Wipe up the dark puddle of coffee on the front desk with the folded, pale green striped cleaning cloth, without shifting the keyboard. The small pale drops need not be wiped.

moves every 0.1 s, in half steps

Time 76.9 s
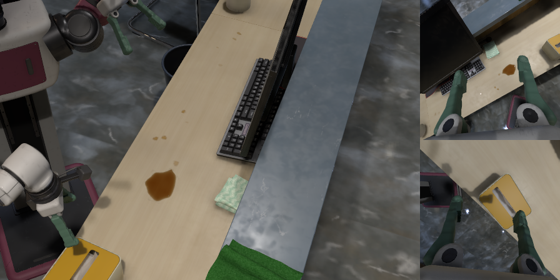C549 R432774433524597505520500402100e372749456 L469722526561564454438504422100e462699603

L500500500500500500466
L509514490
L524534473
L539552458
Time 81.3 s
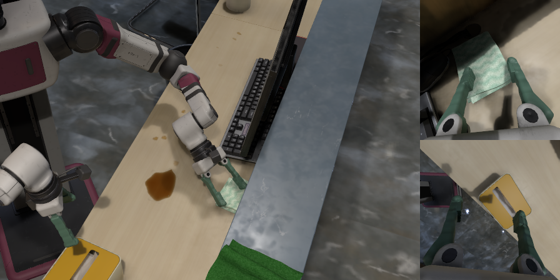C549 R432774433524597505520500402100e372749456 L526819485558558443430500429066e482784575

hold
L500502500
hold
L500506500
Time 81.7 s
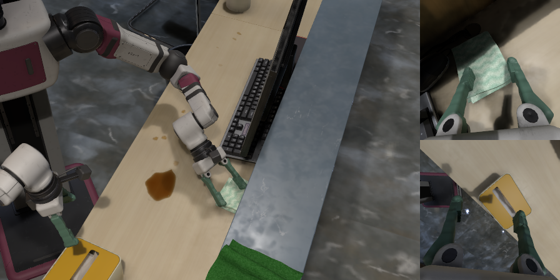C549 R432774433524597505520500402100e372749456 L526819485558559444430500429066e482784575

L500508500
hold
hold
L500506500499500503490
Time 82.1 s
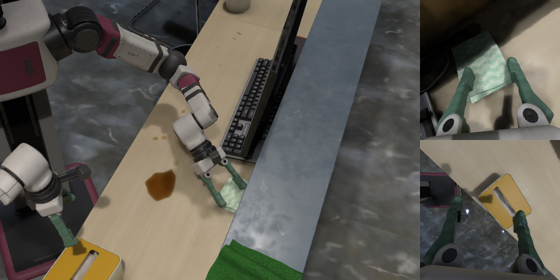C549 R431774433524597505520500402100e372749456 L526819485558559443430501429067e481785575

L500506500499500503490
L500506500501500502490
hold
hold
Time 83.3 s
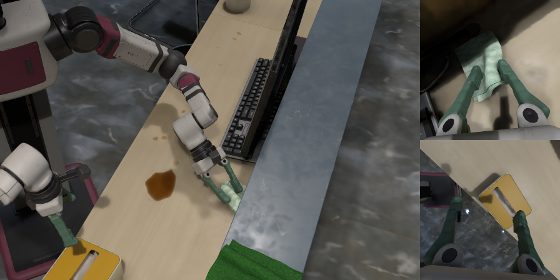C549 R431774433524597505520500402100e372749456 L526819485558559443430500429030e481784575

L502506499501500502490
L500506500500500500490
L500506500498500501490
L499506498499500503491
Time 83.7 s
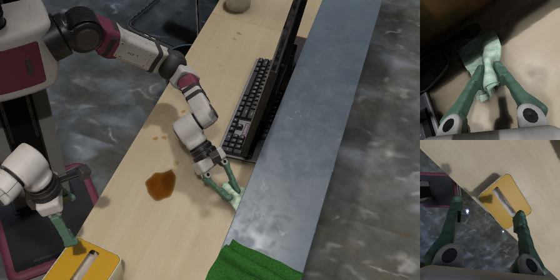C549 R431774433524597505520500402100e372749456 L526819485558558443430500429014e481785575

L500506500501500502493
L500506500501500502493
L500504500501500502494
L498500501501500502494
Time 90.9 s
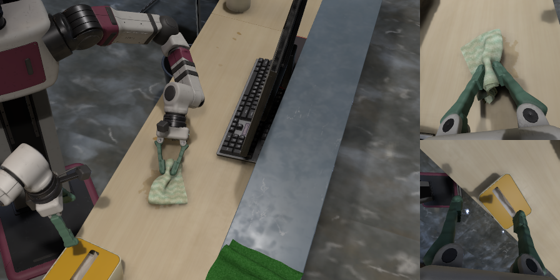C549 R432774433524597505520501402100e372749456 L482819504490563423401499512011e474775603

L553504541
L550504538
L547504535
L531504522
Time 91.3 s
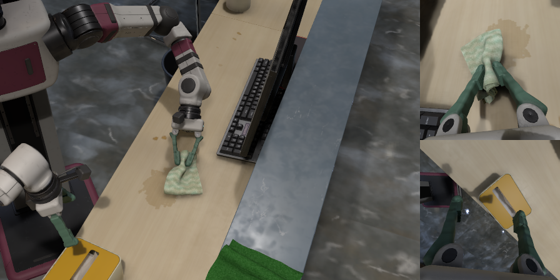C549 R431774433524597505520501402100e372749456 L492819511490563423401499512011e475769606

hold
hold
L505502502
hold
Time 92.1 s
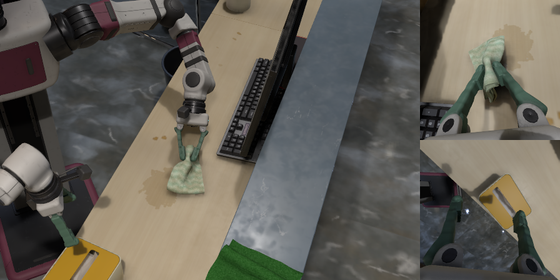C549 R432774433524597505520500402100e372749456 L495812510492564423400500510012e479760606

L532460472497478499500
L534478471497470499500
L534492471497466499500
L534498471497464499500
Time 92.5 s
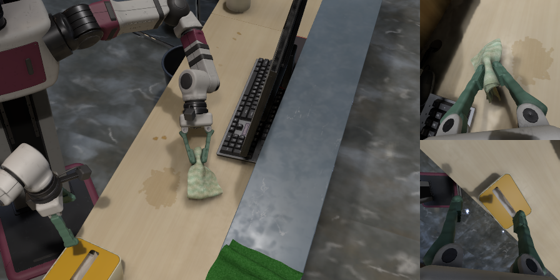C549 R432774433524597505520500402100e372749456 L502808503510562422401501487012e482756602

L534500471498464501500
L534498473500464500500
L537498474500462500500
L541498475500460500500
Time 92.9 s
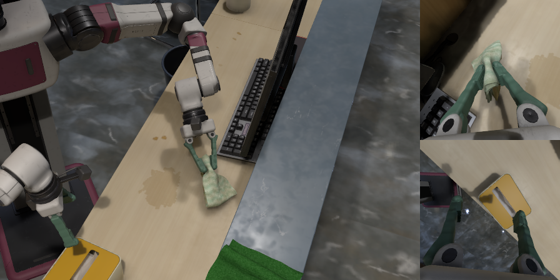C549 R432774433524597505520500402100e372749456 L509808498528561426406501465011e486757595

L541498475499460498500
L540498475497462499500
L538500476497462499500
L535508475499464498500
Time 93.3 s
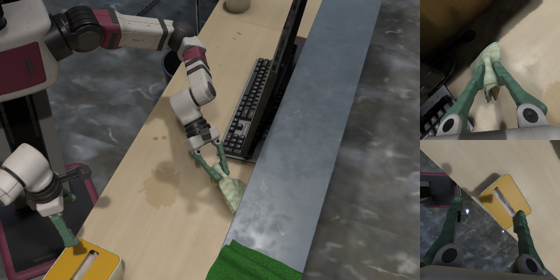C549 R432774433524597505520500402100e372749456 L519808491550560437422500438011e487767587

L533518474499468498500
L529534475500480500500
L524546479500492500500
L518542486
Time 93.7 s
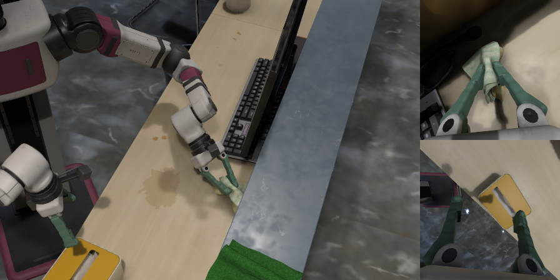C549 R432774433524597505520500402100e372749456 L525816486557559443430500429011e484780577

L511530491
L507518495
hold
hold
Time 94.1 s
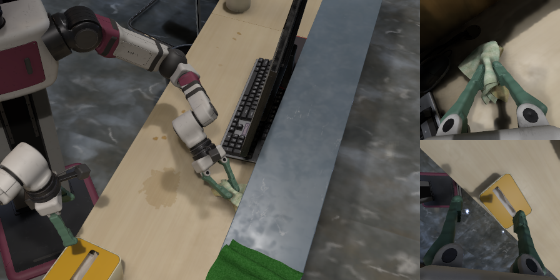C549 R431774433524597505520500402100e372749456 L525817485558559443429501429011e482783575

hold
L504504498500500500500
hold
hold
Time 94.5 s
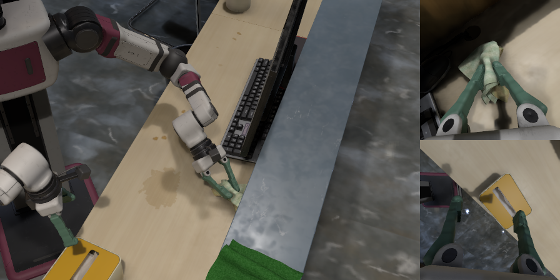C549 R431774433524597505520500402100e372749456 L525817485558558443429501430011e482783575

hold
hold
L503506501501498502540
L502506499501498502540
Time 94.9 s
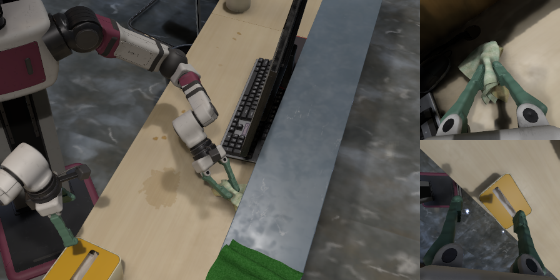C549 R431774433524597505520500402100e372749456 L525817485557559443429501430011e482783575

L502504499500500500540
L503504501500500500540
L504506500501498502540
L504506500501498502540
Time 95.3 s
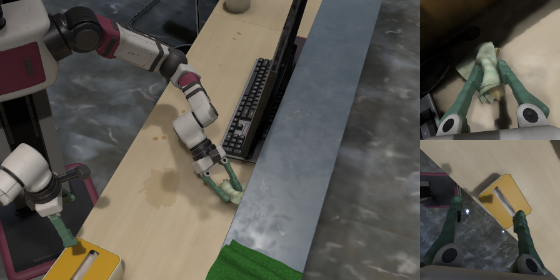C549 R431774433524597505520500402100e372749456 L525817484558559443429501429034e482783575

L503506503500500500540
L502506504500500500533
hold
L503506503
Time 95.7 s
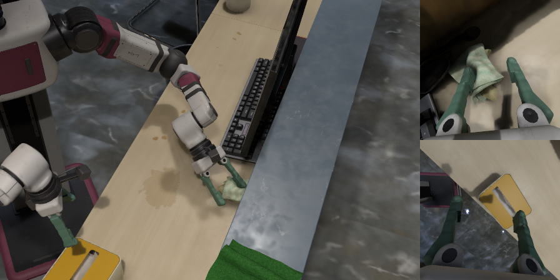C549 R431774433524597505520500402100e372749456 L525817484558558443429501429070e482784575

hold
hold
L499500503
L484480498502498504500
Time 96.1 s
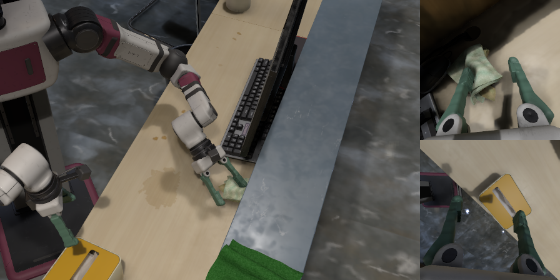C549 R432774433524597505520500402100e372749456 L525817484558558443429501429071e482784575

L464458495
L440444496
L421444502501500502500
L409454509
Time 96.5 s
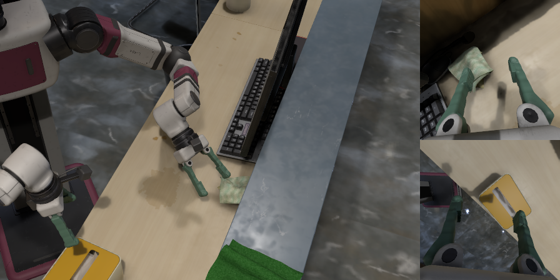C549 R432774433524597505520501402100e372749456 L511805485558560444430501429071e484780575

R500500500 L406464512502500504500
L406470512
L414472511502500504500
L428476510
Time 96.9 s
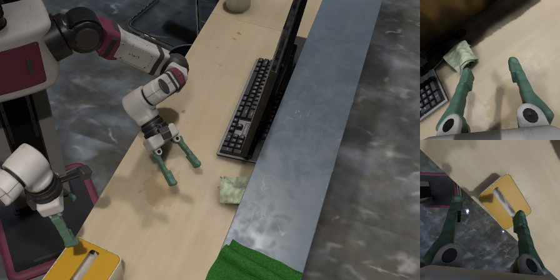C549 R432774433524597505520501402100e372749456 L492799487557561445430499428071e483784571

L445482507
L469492504503500501500
hold
hold
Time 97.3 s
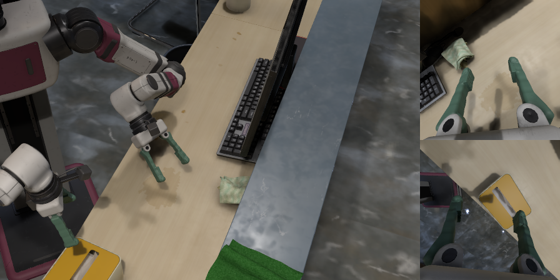C549 R432774433524597505520501402100e372749456 L486797488556562445430500428071e481788567

hold
hold
R498500501
hold
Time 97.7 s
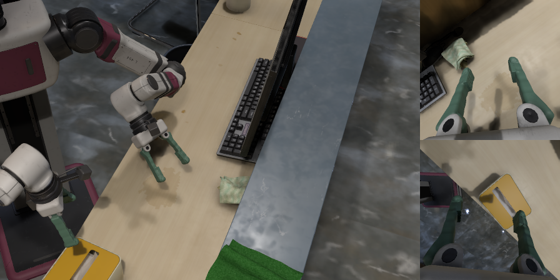C549 R432774433524597505520500402100e372749456 L486797488556562445430500428071e481787567

L498500501
hold
hold
L500500500
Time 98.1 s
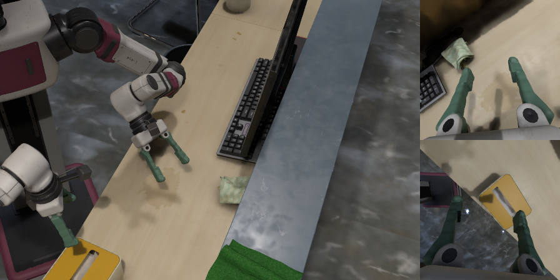C549 R432774433524597505520501402100e372749456 L486797488556562445430500428071e481788567

hold
hold
hold
hold
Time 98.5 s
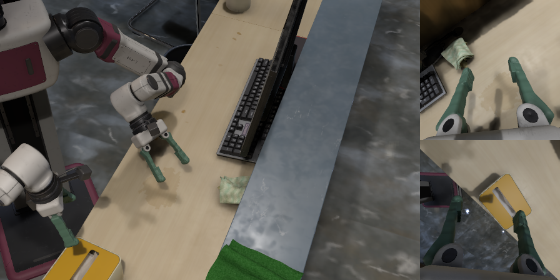C549 R432774433524597505520501402100e372749456 L486797488556562445430500428071e481788567

hold
hold
hold
hold
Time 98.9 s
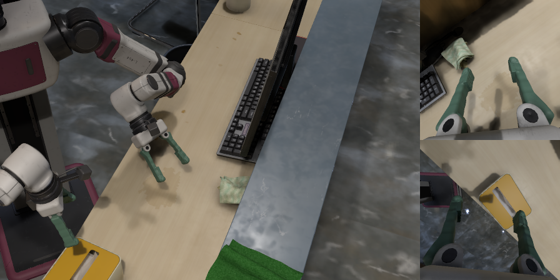C549 R432774433524597505520501402100e372749456 L486797488556562445430500428071e481788567

hold
hold
hold
hold
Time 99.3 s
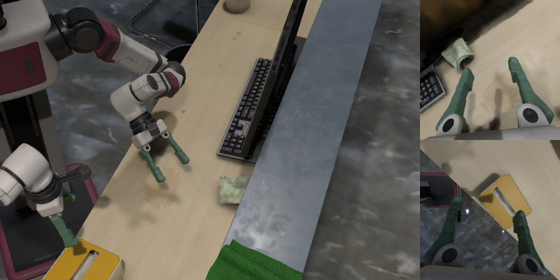C549 R432774433524597505520501402100e372749456 L486797488556562445430500428071e481788567

done
